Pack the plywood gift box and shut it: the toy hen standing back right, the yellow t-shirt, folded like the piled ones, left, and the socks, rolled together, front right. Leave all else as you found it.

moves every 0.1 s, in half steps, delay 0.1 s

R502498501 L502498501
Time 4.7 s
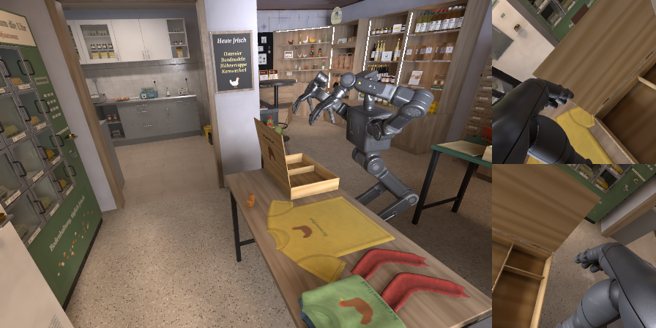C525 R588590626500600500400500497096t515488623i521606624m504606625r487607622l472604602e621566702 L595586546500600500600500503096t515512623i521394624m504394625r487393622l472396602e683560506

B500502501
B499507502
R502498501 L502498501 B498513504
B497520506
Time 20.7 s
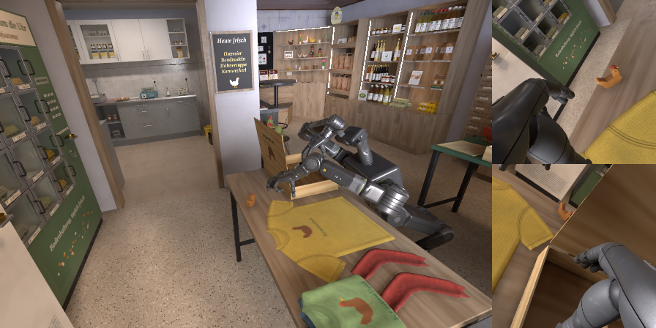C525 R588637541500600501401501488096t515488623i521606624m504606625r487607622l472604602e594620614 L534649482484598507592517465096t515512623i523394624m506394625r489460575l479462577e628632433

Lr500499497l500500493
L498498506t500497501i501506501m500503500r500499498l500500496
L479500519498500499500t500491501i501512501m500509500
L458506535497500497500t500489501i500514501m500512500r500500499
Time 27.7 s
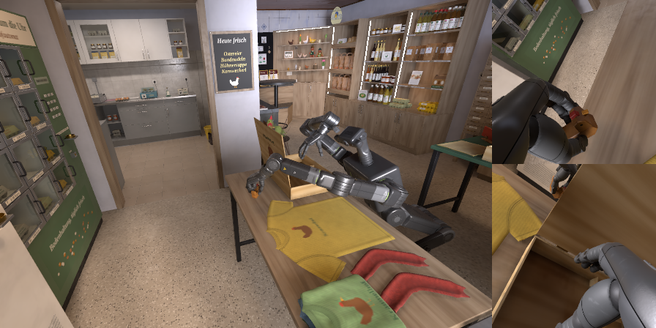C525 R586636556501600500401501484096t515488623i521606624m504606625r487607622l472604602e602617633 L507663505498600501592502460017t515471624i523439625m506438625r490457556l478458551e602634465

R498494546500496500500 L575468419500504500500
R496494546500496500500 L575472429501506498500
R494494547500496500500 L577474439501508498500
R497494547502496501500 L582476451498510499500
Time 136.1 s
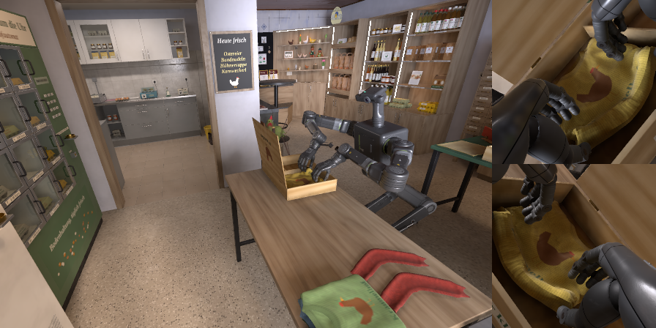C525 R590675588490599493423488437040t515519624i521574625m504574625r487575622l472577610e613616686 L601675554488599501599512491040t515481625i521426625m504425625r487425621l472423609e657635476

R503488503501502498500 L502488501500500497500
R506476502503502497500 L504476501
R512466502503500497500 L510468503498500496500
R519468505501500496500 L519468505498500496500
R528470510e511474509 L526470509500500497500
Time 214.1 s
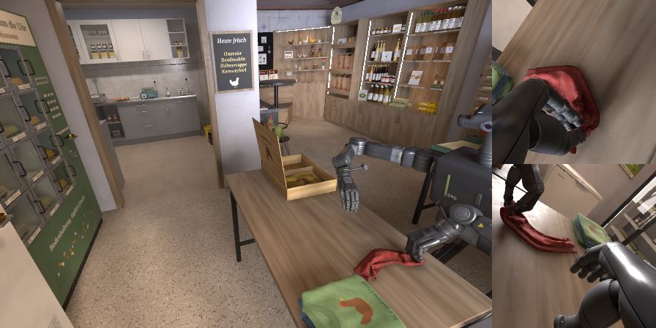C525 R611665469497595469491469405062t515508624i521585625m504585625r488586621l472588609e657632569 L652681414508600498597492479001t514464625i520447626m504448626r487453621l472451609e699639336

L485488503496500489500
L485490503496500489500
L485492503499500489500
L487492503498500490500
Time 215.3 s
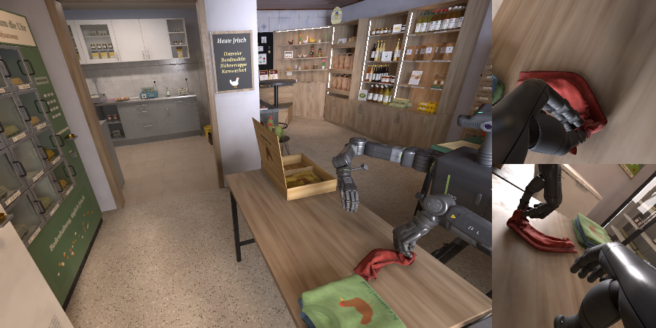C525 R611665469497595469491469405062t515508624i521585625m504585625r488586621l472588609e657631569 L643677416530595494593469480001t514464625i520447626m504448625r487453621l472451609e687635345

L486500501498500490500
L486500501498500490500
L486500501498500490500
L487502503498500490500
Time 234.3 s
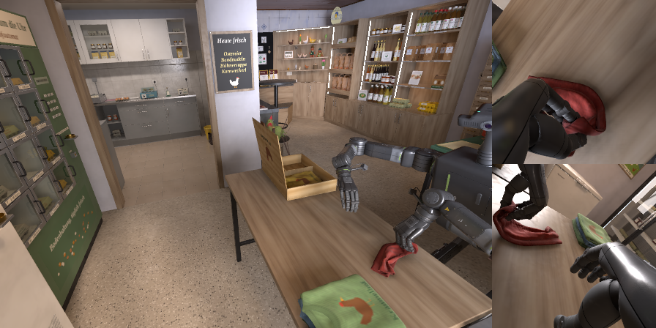C525 R611665469497595469491469405062t515508624i521585625m504585625r488586621l472588609e657631569 L649680425525597501597475505003t514467625i521449626m504449627r487453621l472451610e683640350

L497494497501498493500
L497494497501498490500
L497496497499498492500
L496496499501500493500
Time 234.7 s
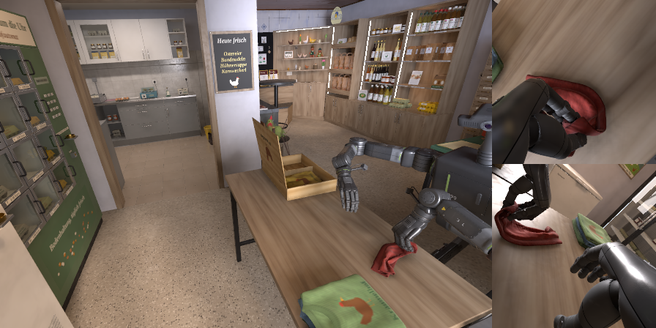C525 R611665469497595469491469405062t515508624i521585625m504585625r488586621l472588609e657631569 L648679425531595502595469506003t514467625i521449626m504449627r487453621l472451610e682639351

L496496499501498493500
L497496497502498491500
L497496497502498491500
L497496497499498492500
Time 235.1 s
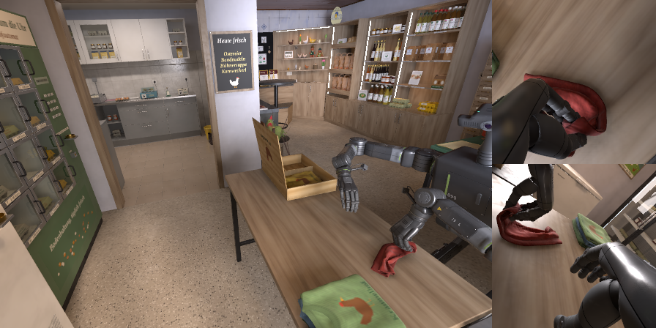C525 R611665469497595469491469405062t515508624i521585625m504585625r488586621l472588609e657631569 L647679425536593503593464506003t514467625i521449626m504449627r487453621l472451610e681639352

L496496499499498492500
L497498500501498493500
L498498499501500496500
L501498498
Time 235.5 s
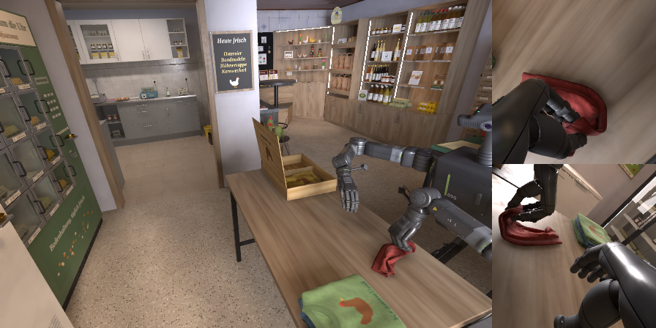C525 R611665469497595469491469405062t515508624i521585625m504585625r488586621l472588609e657631569 L646679425541591504591458507003t514467625i521449626m504449627r487453621l472451610e680639353

hold
hold
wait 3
L501498498501498496500
L498498499501498493500
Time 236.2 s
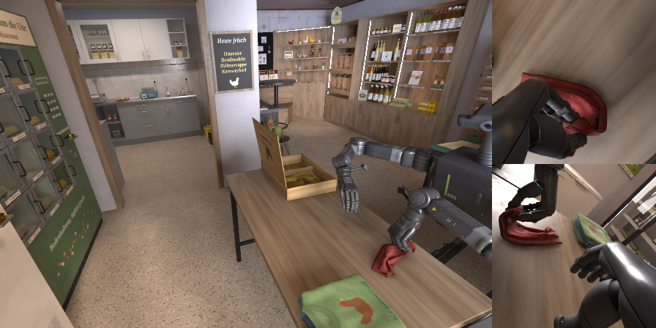C525 R611665469497595469491469405062t515508624i521585625m504585625r488586621l472588609e657631569 L646679425542591503590458507003t514467625i521449626m504449627r487453621l472451610e680639354

L496498499501498490500
L496498499501500493500
L494498498501500493500
L497498497501500493500
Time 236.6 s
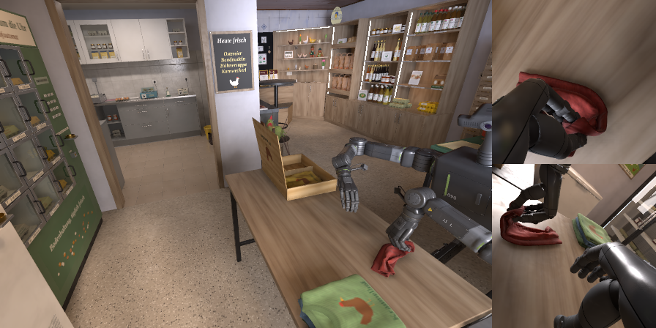C525 R611665469497595469491469405062t515508624i521585625m504585625r488586621l472588609e657631569 L645679425548588504588452507003t514467625i521449626m504449626r487453621l472451610e679639355

L497498497501498490500
L497500497501500490500
L496500499501500490500
L496500499501500493500
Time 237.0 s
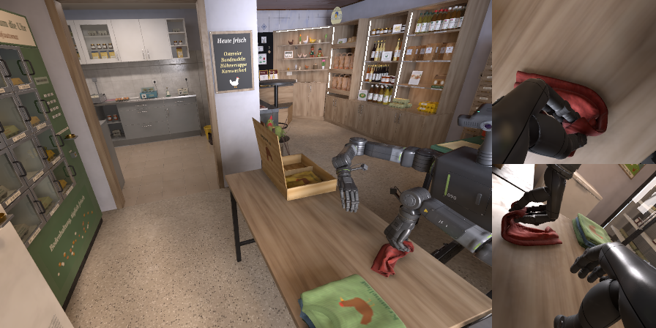C525 R611665469497595469491469405062t515508624i521585625m504585625r488586621l472588609e657631569 L644679425553584505584446508003t514467625i521449626m504449626r487453621l472451610e678639357

L496498499501500493500
L494500498501500493500
L496500499502500491500e494492508
L496500499501500490500
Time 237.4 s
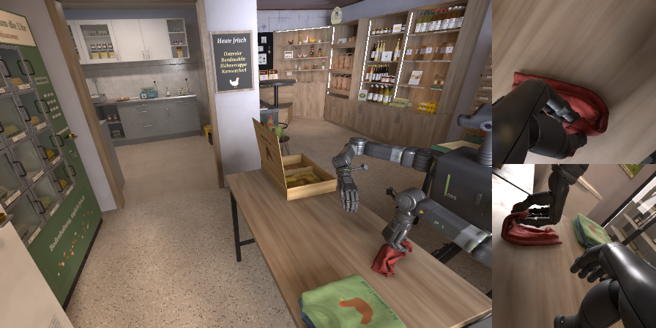C525 R611665469497595469491469405062t515508624i521585625m504585625r488586621l472588609e657631569 L643679425558581505581442507003t514467625i521449626m504449626r487453621l472451610e677639358

L496498499499500492500e493482505
L496500499501500493500
L495500496501500493500e495488506
L495498496502500491500
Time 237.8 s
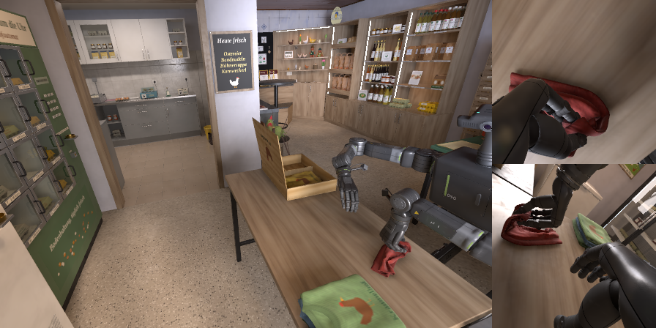C525 R611665469497595469491469405062t515508624i521585625m504585625r488586621l472588609e657632569 L641679425563578506577437507003t514467625i521449626m504450626r487453621l472451610e676637359

L494498498502500491500
L496502499502500491500
L496502499499500492500
L494502498499500492500
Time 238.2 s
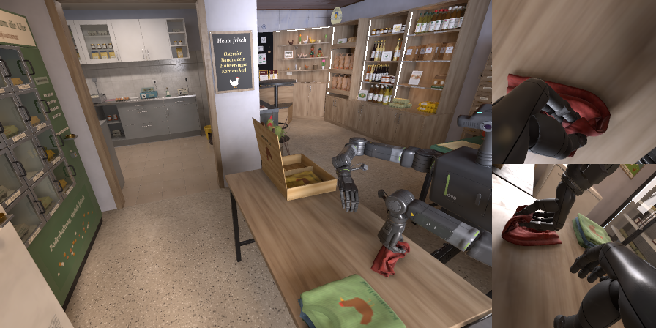C525 R611665469497595469491469405062t515508624i521585625m504585625r488586621l472588609e657632569 L640679424567574506573432506003t514467625i521449626m504450626r487453621l472451610e675637361

L494502498499500492500
L494502498502500491500
L494504498502500491500e493496512
L493504499501500493500
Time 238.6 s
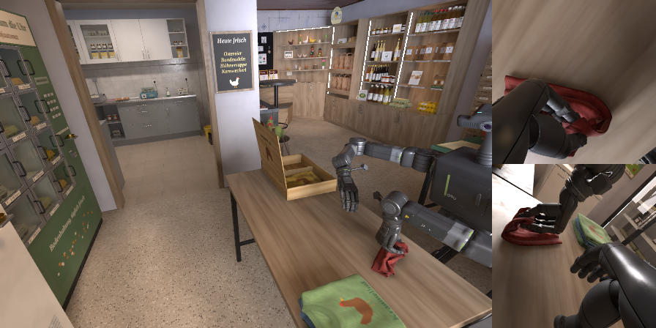C525 R611665469497595469491469405062t515508624i521585625m504585625r488586621l472588609e657632569 L639680424572569507569428506003t514467625i521449626m504450626r487453621l472451610e673637363

L493502499501500493500e493486512
L494504498501500493500e493488512
L494502498501500493500e495492512
L497502497
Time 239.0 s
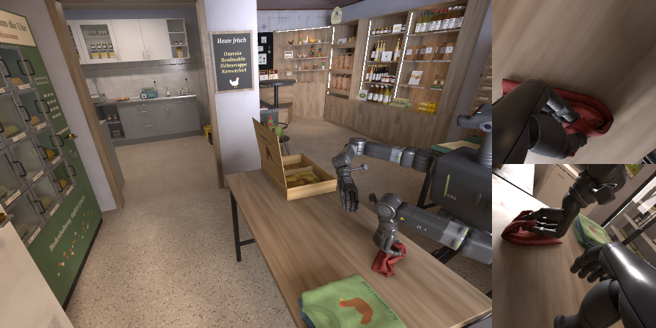C525 R611665469497595469491469405062t515508624i521585625m504585625r488586621l472588609e657631569 L637681424575565507565424506003t514467625i521449626m504450626r487453621l472451610e672635365

L500500500500500497500
hold
hold
hold
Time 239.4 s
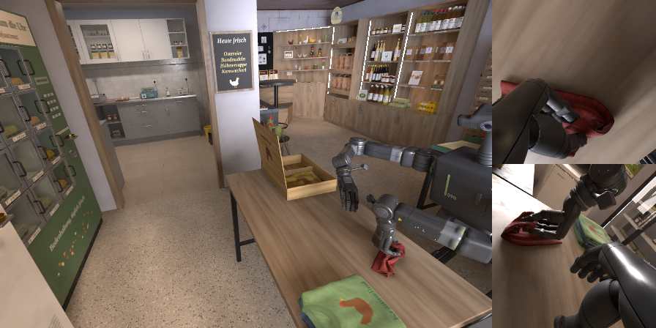C525 R611665469497595469491469405062t515508624i521585625m504585625r488586621l472588609e657631569 L637681424576564507564423506003t514467625i521449626m504450626r487453621l472451610e672635366

L503498497500498503500t502481494i500508497m500505497r500499500l500499500
L503498497499498507500t502489496i500500499m500498498r500493501l499493500
L501498496499498510500t501499499i500495499m500489500r500487501l499487500
L500498497499498510500t501502499i499487501m501489500r500485501l500486500
L500498497499496510500i500486500m501489500r501490500l501491500
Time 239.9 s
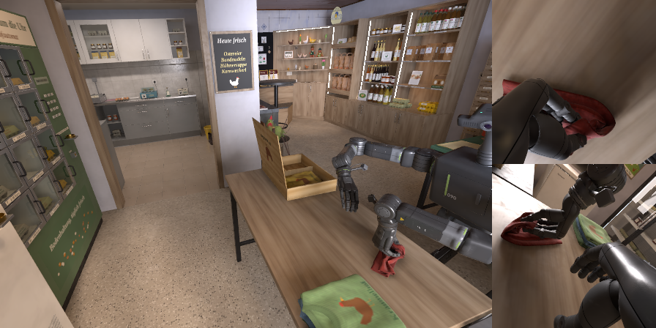C525 R611665469497595469491469405062t515508624i521585625m504585625r488586621l472588609e657631569 L636682424573568507567426507007t514467625i521446626m504443626r487443622l471442610e673635364

L501498498499496510500t501503499i500488498m500495499l501495500
L503498497501498508500t500501500i500497499
L503498497501498508500i500501500
Lt500498500i500498500r500502499l500501500
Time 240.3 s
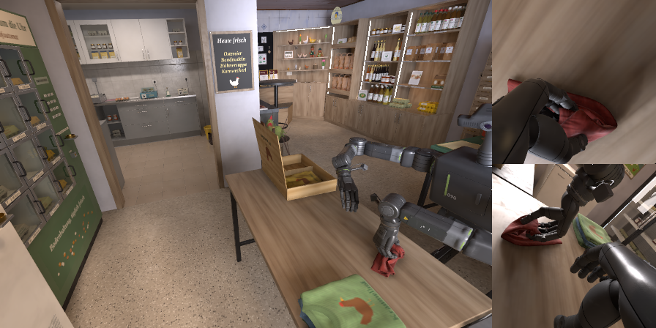C525 R611665469497595469491469405062t515508624i521585625m504585625r488586621l472588609e657631569 L636682424569572509572431508020t515470624i521434625m504436625r488436622l472435610e674634362

Lt501492498i500501499m500502500r500504499l500503500
Lt501488497i500504499m500503500
Lt501489497i500505499m500503499
hold
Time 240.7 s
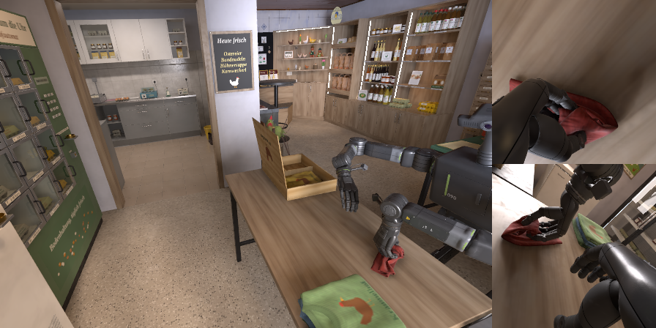C525 R611665469497595469491469405062t515508624i521585625m504585625r488586621l472588609e657631569 L636682424568573509573432509009t516462622i521437625m504438625r488440621l472437610e674634362

Lt500498500i500501500m500501500r500501500l500502500
Lt500502501i500499501
Lt500503501
Lr500501500l500501500
Lt499502501r500502500
Lt499502501
L500498500499500507500t499504501i500498500m500498501r500498501l500498500
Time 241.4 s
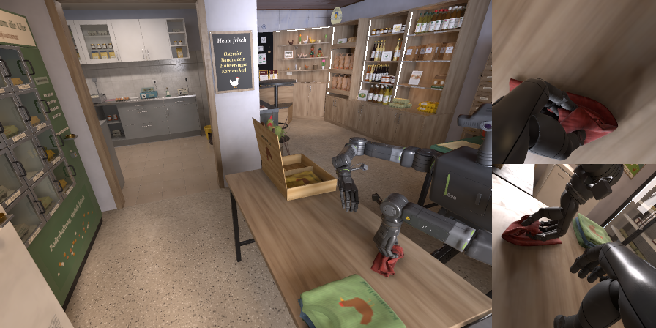C525 R611665469497595469491469405062t515508624i521585625m504585625r488586621l472588609e657631569 L636682424568573509573432509010t515463624i521437625m504439625r488442621l472440610e674634362

L497496500497498516500t500511501i500493500m500491501r499490501l500491500
L494494498496496520500t500517500i500488500m500486500r500484500l500484500
L495494496496496523500t500516500i500489500m500487500r500489500l501487500
L497496497496496523500t500510500r500490500l501490499
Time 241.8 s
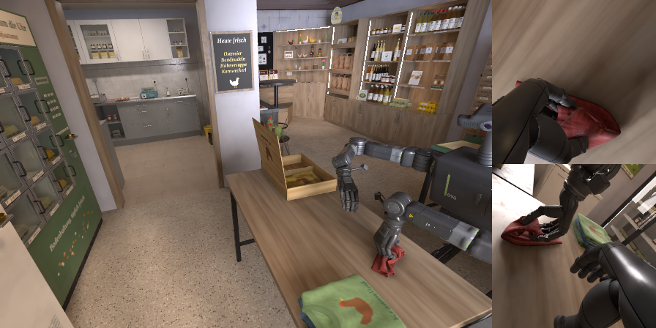C525 R611665469497595469491469405062t515508624i521585625m504585625r488586621l472588609e657631569 L634682423558581508580441512037t515478624i521426625m504427625r488428622l472426610e675633360

L497496497496496523500
L497496497496496523500
L497496497496496523500
L498496496496496520500
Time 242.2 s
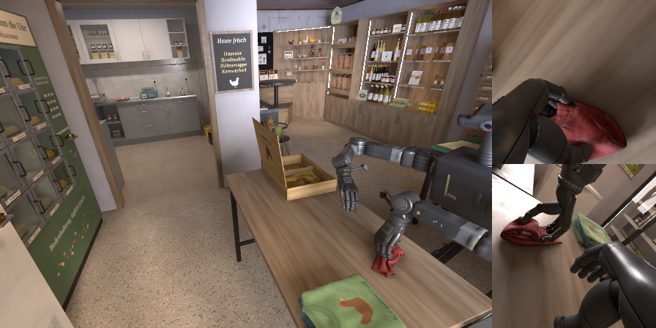C525 R611665469497595469491469405062t515508624i521585625m504585625r488586621l472588609e657631569 L633682423544589507588455515044t515483624i521424625m504424625r487423622l473421609e677632357

L498496496496496520500e506490490
L498498496496496523500
L498498499496496523500
L500496497497496516500
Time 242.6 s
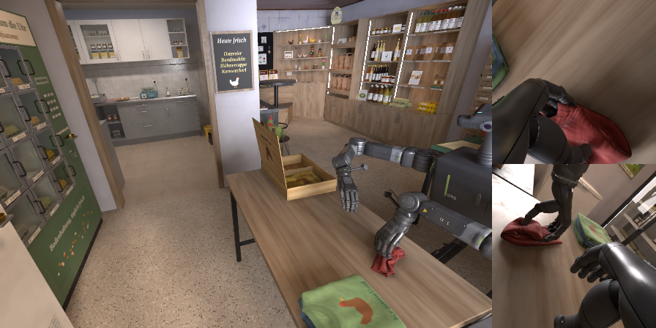C525 R611665469497595469491469405062t515508624i521585625m504585625r488586621l472588609e657632569 L632682423530595506593470519044t515483624i521423625m504424625r487423622l473421609e679631355

L501496498
hold
hold
L503500500500500503500t500498500r500502500l500503500
L504500498499502504500t500493500i500502500m500502500r500506500l500506500
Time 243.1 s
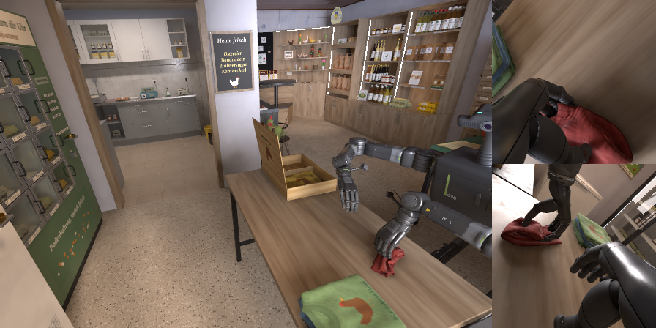C525 R611665469497595469491469405062t515508624i521585625m504585625r488586621l472588609e657632569 L631682423527596505594472520044t515483624i521423625m504424625r487423622l473421609e679631354

L504500498499502507500t501488498i500505499m500503499
L506500499499502507500t501486497i500507499m500504499
L507500501499502510500t501492498m500504499r500503500l500503500
L510500501498502509500t499509502i500498501m500499501r500496500l500496500
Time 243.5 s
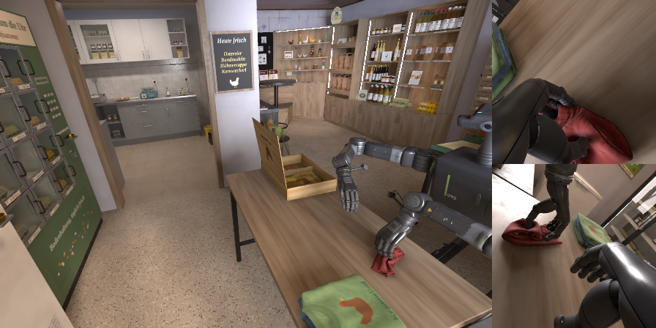C525 R611665469497595469491469405062t515508624i521585625m504585625r488586621l472588609e657632569 L632682423523597504595477519027t516470622i521429624m504427625r487429622l473427609e680631353

L511500499498502509500t499512502m500498501
L510500501499502507500
hold
hold
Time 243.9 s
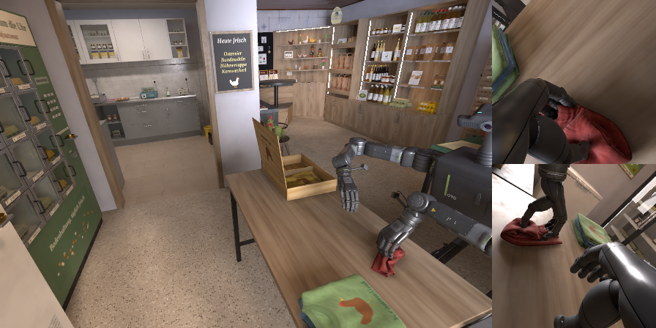C525 R611665469497595469491469405062t515508624i521585625m504585625r488586621l472588609e657632569 L633682423517599503597483518039t515480624i521426625m504426625r487425622l473423609e680632352

hold
L508498499
L514498502500500503500
L522498502
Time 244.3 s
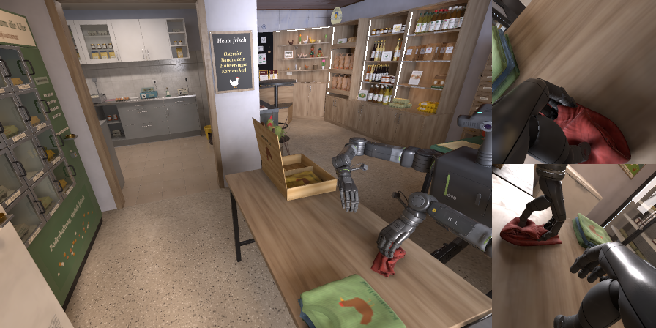C525 R611665469497595469491469405062t515508624i521585625m504585625r488586621l472588609e657632569 L634682423516599503597483518040t515481624i521426625m504426625r487425622l473423609e681632352

L524498502500502503500
L527498502
L529498503500502503500
L529498503
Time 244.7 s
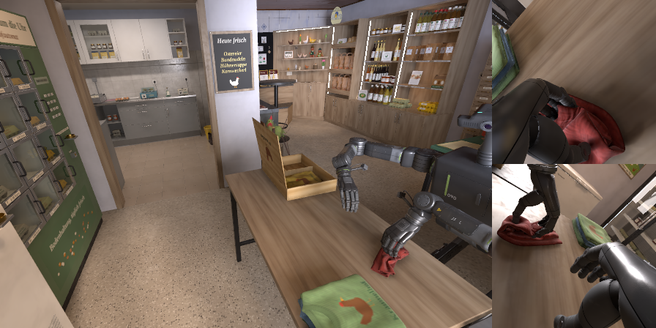C525 R611665469497595469491469405062t515508624i521585625m504585625r488586621l472588609e657632569 L639682424515599503597485517040t515481624i521426625m504426625r487425622l473423609e681632351

L527498502497500503500
L527498502
L526498503500502503500
L527498502500502503500
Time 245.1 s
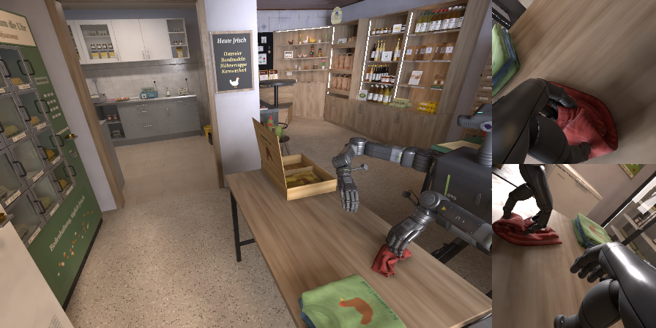C525 R611665469497595469491469405062t515508624i521585625m504585625r488586621l472588609e657632569 L644682425513599502598487517040t515481624i521426625m504426625r487425622l473423609e682632350

L527498502
L529498503500500503500
L526500503
L523500501500502503500
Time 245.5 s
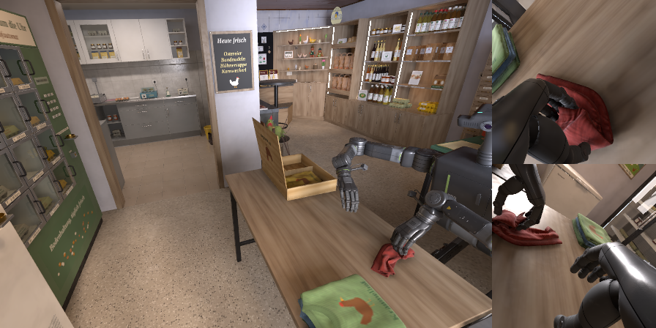C525 R611665469497595469491469405062t515508624i521585625m504585625r488586621l472588609e657632569 L649683425511599502598489516040t515481624i521426625m504426625r487425622l473423609e682633350

L517498501e500492500
hold
hold
hold
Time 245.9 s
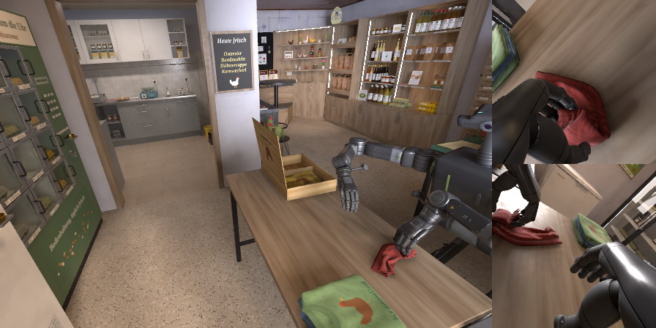C525 R611665469497595469491469405062t515508624i521585625m504585625r488586621l472588609e657632569 L651683426510599502598489515040t515481624i521426625m504426625r487425622l473423609e682632350

hold
hold
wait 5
L508498499
L513498500
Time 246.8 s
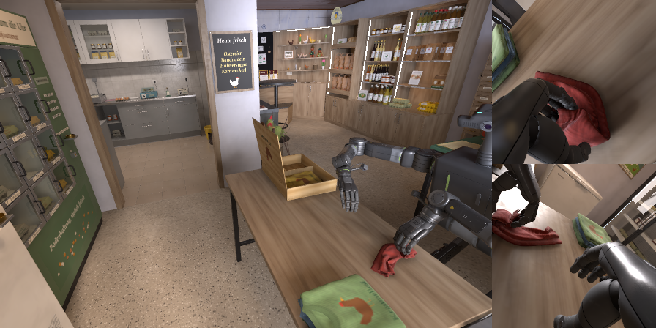C525 R611665469497595469491469405062t515508624i521585625m504585625r488586621l472588609e657632569 L651683426510599502598489515040t515481624i521426625m504426625r487425622l473423609e682632350

L516498500
L514498502
L514498502
L513498500
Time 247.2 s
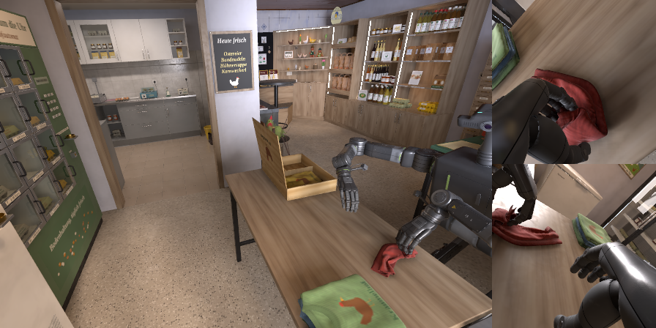C525 R611665469497595469491469405062t515508624i521585625m504585625r488586621l472588609e657632569 L653683426510599502598489515040t515481624i521426625m504426625r487425622l473423609e682632350

hold
L506498499
hold
hold
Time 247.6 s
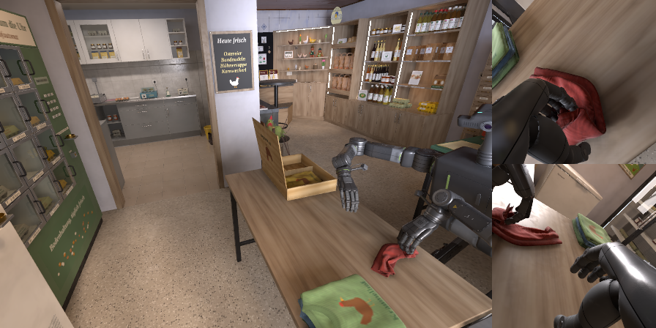C525 R611665469497595469491469405062t515508624i521585625m504585625r488586621l472588609e657632569 L654682426510599502598489515040t515481624i521426625m504426625r487425622l473423609e682632350

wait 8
L500498497499500502500t500502500i500497500m500497500r500498500l500498500
L497498497t500508500i500491500m500492500r500492500l500492500
L496498499t500513500i500486500m500487500r500487500l500487500
L496498499500500503500t500514500i500487500m500487500r500487500l500488499
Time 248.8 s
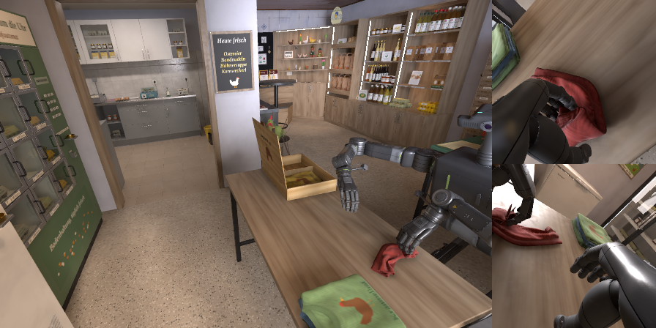C525 R611665469497595469491469405062t515508624i521585625m504585625r488586621l472588609e657632569 L654682426510599501598490515055t515488624i521418626m504418626r487418622l472414609e682632350

L497498497t500509500
L497498497l500498499
L497496497499498502500
L496496499
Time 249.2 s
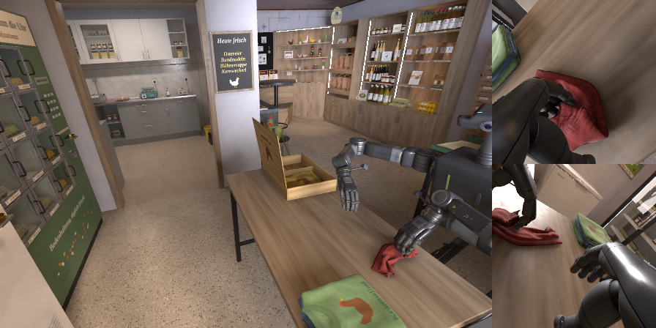C525 R611665469497595469491469405062t515508624i521585625m504585625r488586621l472588609e657632569 L652682426509600501598491516072t515497624i521410626m504410626r487410622l473411609e682632350

L494496498500500503500
L495498496
L495498496500500503500
L497498497
